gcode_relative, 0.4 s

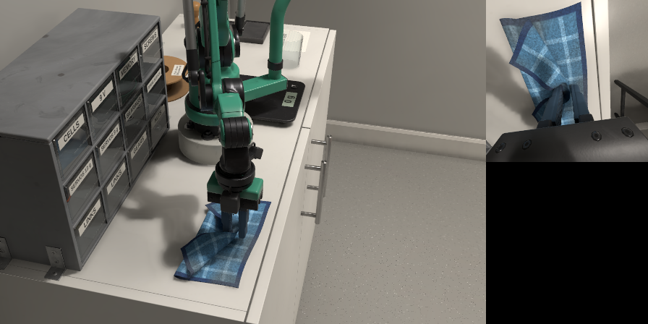R 248 -104 825, 0 0 -100, 73 69 0, 14. Camera 806 -433 1440, -68 42 -60, 52 85 0

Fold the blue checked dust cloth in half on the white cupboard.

G91 G1 X0.1 Y0.1 Z10.9 A0.0 B0.0 C0.0 S14.0
